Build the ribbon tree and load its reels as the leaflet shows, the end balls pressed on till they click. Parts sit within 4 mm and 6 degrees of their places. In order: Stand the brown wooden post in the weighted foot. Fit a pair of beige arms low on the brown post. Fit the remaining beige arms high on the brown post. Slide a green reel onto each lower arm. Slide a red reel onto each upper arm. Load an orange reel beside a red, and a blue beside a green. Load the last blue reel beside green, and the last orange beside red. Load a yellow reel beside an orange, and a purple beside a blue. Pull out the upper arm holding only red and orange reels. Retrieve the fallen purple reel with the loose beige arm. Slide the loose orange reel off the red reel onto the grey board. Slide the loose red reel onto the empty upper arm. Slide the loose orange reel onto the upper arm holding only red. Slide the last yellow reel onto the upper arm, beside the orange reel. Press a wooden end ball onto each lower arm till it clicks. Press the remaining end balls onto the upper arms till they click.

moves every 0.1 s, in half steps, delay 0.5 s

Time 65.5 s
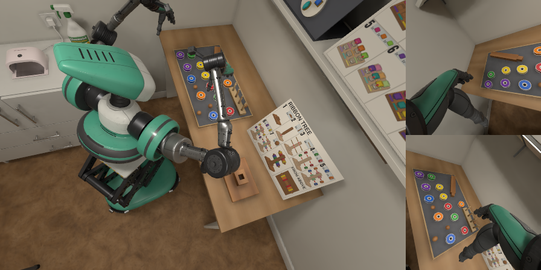C564 R540666394500600499556501583096t515488623i521606624m504606625r487607622l472604602e540650296 L478667475501600500445501417096t515512623i521394624m504394625r487393622l472396602e404678462

hold
R500502500 L500502500
Re502494496 Le494498498
R500502500e500484494 L500502500e489492495
Re499476491 Le485486494
Re500472489 Le482486492
Re500468489 Le480482492
Re500466489 Le479480489
R500502500e500468489 Le480480490
Re499468491 L500500500e480480490
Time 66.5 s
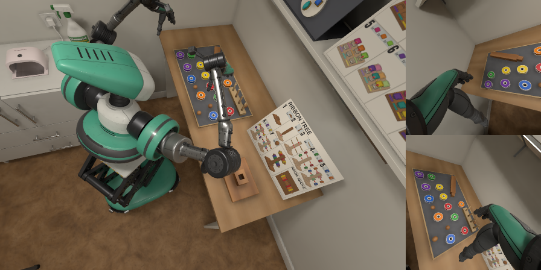C564 R541666394500600499555501583096t515488623i521606624m504606625r487607622l472604602e540649295 L479667475501600500445501417096t515512623i521394624m504394625r487393622l472396602e403677461

R500500500e499472493 Le484482491
Re499476493 L500498500e486484492
R500498500e500484496 Le490488494
Re501490498
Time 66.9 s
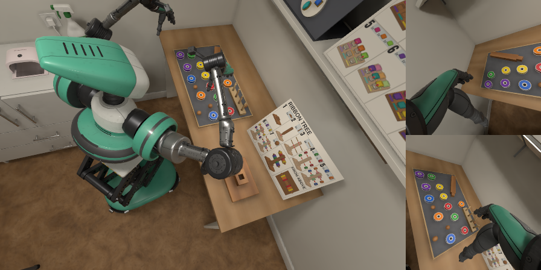C564 R540666394500600499555501583096t515488623i521606624m504606625r487607622l472604602e540642293 L478667475501600500445501417096t515512623i521394624m504394625r487393622l472396602e399673459

hold
hold
hold
L498496499
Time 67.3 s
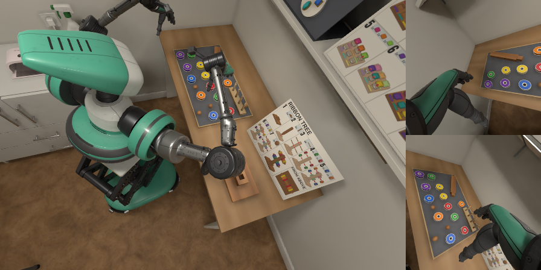C564 R540666394500600499555501583096t515488623i521606624m504606625r487607622l472604602e540636291 L478667475501600500445500417096t515512623i521394624m504394625r487393622l472396602e396669457

hold
R501498498
R509502495500502500500
R525508491502506501500
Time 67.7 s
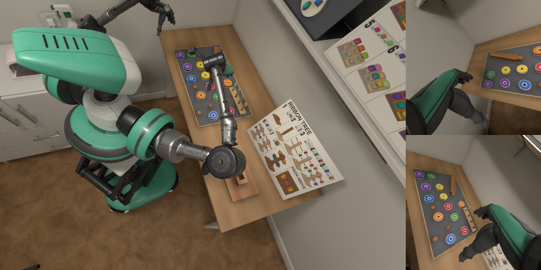C564 R540666394499600499555501583096t515488623i521606624m504606625r487607622l472604602e540634291 L479667475501600500445500417096t515512623i521394624m504394625r487393622l472396602e395668457

R543516485504508500500
R557526478504510500500
R564540477504512502500e518570482
R565554479503512503500e519580486
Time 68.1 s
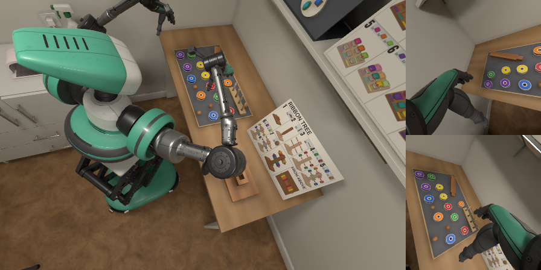C564 R540666394500600499555501583096t515488623i521606624m504606625r487607622l472604602e540634291 L478667475501600500445501417096t515512623i521394624m504394625r487393622l472396602e395668457

R560568486501510503500e521594496
R548580498499508502500
R531586513499504502500e520604524 Le500502500
R513588527497498501500e518610536
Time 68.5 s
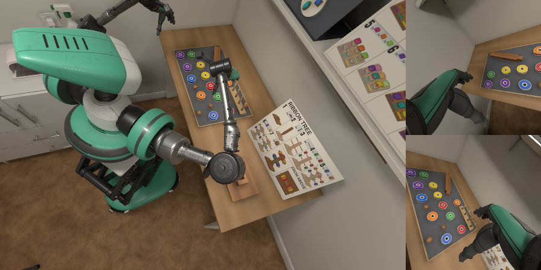C564 R549670391499600502560499580096t515488623i521606624m504606625r487607622l472604602e543643288 L478667475501600500445501417096t515512623i521394624m504394625r487393622l472396602e395668457

R494584541496494500500e514602549
R478574552496492498500e509590556
R465560557498490495500e504576562
R459548557498488495500e501562561
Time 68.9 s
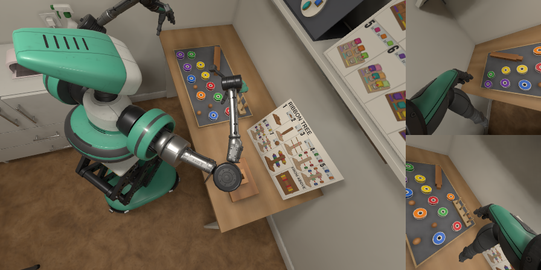C564 R561684389496600503566500575096t515488623i521606624m504606625r487607622l472604602e547663287 L478667475501600500445501417096t515512623i521394624m504394625r487393622l472396602e395668457

R460534550500488496500e498548556
R465522542500490496500
R475514529500494496500
R488506514501496498500
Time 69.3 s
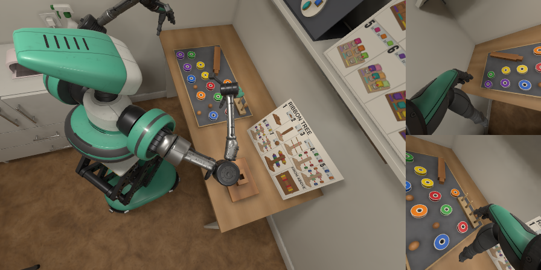C564 R561702397495600501563502577096t515488623i521606624m504606625r487607622l472604602e550685298 L479667475501600500445501416096t515512623i521394624m504394625r487393622l472396602e395668457

hold
hold
hold
hold
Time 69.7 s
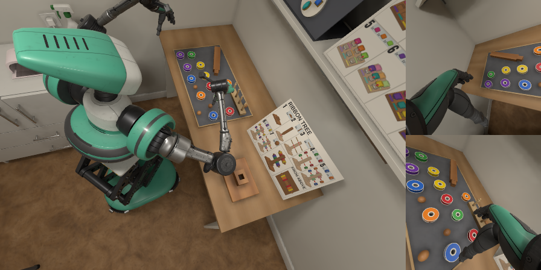C564 R553710408499600500556501583096t515488623i521606624m504606625r487607622l472604602e550696310 L478667475501600500445500416096t515512623i521394624m504394625r487393622l472396602e395668457

B500500498
B502499492
B505497482
R502500501 B507496470
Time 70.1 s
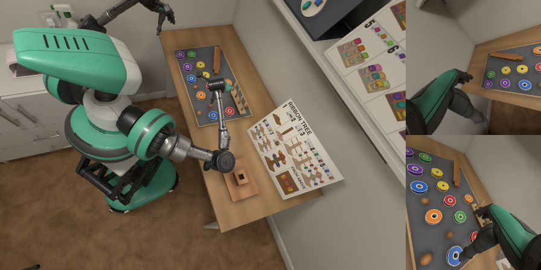C564 R551711410500600500555500584096t515488623i521606624m504606625r487607622l472604602e550697312 L478667475501600500445501417096t515512623i521394624m504394625r487393622l472396602e395668457

R504502502500500500500 B509494460
B511493450
B513492442
B515490435
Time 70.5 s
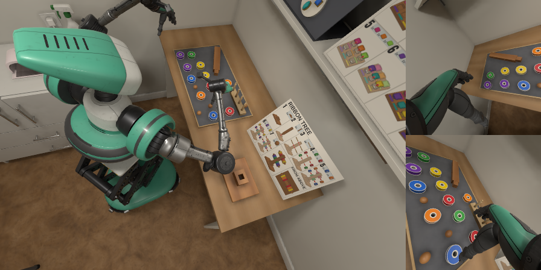C564 R553711408500600500556500583096t515488623i521606624m504606625r487607622l472604602e550697311 L481667475501600500444501417096t515512623i521394624m504394625r487393622l472396602e396668457

B516489429
B517489424
B517488422
B518488421
